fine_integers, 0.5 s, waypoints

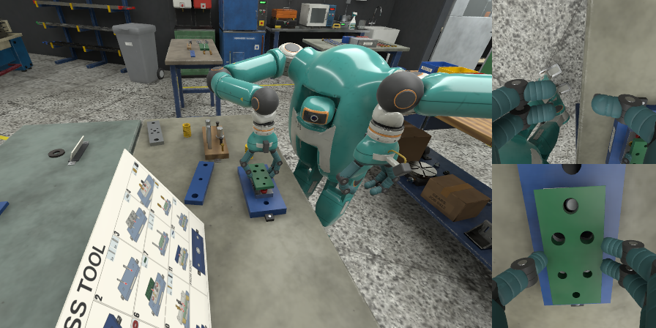R 401 42 75, 0 2 -100, -90 43 1, 50, tips 0 -34 145, 12 33 146, -12 33 146. L 348 330 176, 0 0 -100, 89 -45 0, 30, tips 0 24 130, 12 -23 131, -12 -23 131. Base. Camera 834 517 553, -51 -65 -57, -80 60 3
40112,4179,7526,-16789,26465,236,4981,0,-3392,14486,1151,3296,14601,-1151,3302,14605,34772,33003,17595,26703,16507,-84,2995,0,2388,12974,1152,-2309,13080,-1151,-2326,13110,0,0,0

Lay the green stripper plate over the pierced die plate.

40015,4125,6866,-16785,26464,241,3498,0,-726,13685,1151,1132,14075,-1152,1142,14079,34753,32994,17597,26703,16507,-83,3000,0,2435,12966,1151,-2346,13087,-1151,-2388,13097,6,3,-1
